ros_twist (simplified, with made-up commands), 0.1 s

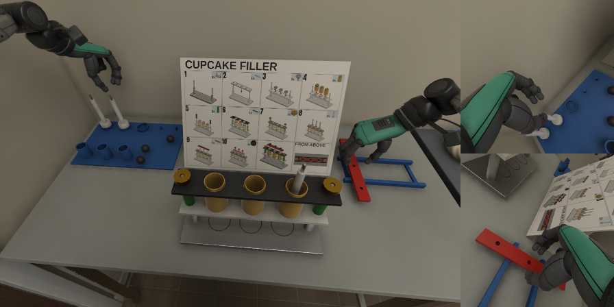R 572 -247 850, -1 0 -100, -9 100 0, 39, tips 15 20 124, 23 74 125, 7 73 125, -10 40 66, -21 40 59. L 615 462 990, 0 0 -100, -98 18 0, 24, tips 14 -27 125, 24 -67 125, 7 -67 125, -10 -40 66, -21 -39 59. Base. Head 11 43. Camera 123 16 1322, 65 14 -75, 19 -98 -2

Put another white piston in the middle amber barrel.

right_twist: {linear: {x: 0.000, y: 0.000, z: 0.000}, angular: {x: 0.00, y: 0.00, z: 0.00}}
right_gripper: {position: 0.038}
right_thumb: {thumb_x: 0.000, thumb_y: 0.000, thumb_z: 0.000}
right_index: {index_x: 0.000, index_y: 0.000, index_z: 0.000}
right_middle: {middle_x: 0.000, middle_y: 0.000, middle_z: 0.000}
right_ring: {ring_x: 0.000, ring_y: 0.000, ring_z: 0.000}
right_little: {little_x: 0.000, little_y: 0.000, little_z: 0.000}
left_twist: {linear: {x: 0.041, y: 0.094, z: -0.118}, angular: {x: -0.06, y: -0.03, z: 0.21}}
left_gripper: {position: 0.025}
left_thumb: {thumb_x: 0.000, thumb_y: 0.000, thumb_z: 0.000}
left_index: {index_x: 0.000, index_y: 0.000, index_z: 0.000}
left_middle: {middle_x: 0.000, middle_y: 0.000, middle_z: 0.000}
left_ring: {ring_x: 0.000, ring_y: 0.000, ring_z: 0.000}
left_little: {little_x: 0.000, little_y: 0.000, little_z: 0.000}
cmd_vel: {linear: {x: 0.000, y: 0.000}, angular: {z: 0.00}}
head: {pan: 0.00, tilt: 0.00}
